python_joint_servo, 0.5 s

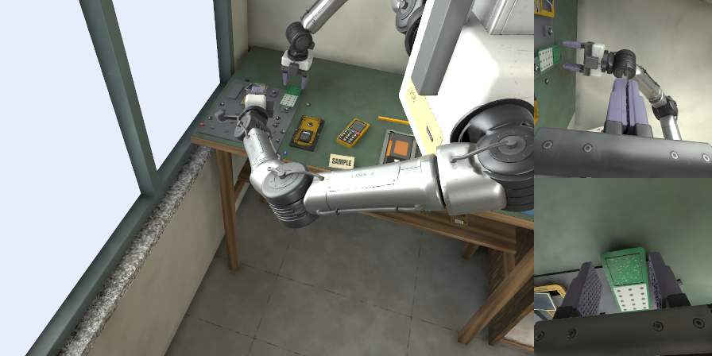R joints 25 92 -73 100 80 -43 -55, 276 -596 901, 0 -1 -100, -93 37 -1, 55. L joints 62 -11 -102 63 24 23 131, 411 -342 1046, -11 -99 1, 1 1 100, 1. Torso joints 468. Base. Camera 433 661 1787, -3 -67 -74, -100 4 1
right.servo_j([0.443, 1.607, -1.272, 1.751, 1.405, -0.750, -0.968])
right.gripper.move(0.055)
left.servo_j([1.076, -0.200, -1.776, 1.104, 0.413, 0.403, 2.293])
left.gripper.move(0.001)
torso.move(0.468)
base.move(0.000, 0.000, 0.000)

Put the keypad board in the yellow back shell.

right.servo_j([0.459, 1.568, -1.237, 1.839, 1.306, -0.828, -0.820])
right.gripper.move(0.061)
left.servo_j([1.076, -0.201, -1.776, 1.103, 0.413, 0.403, 2.292])
left.gripper.move(0.000)
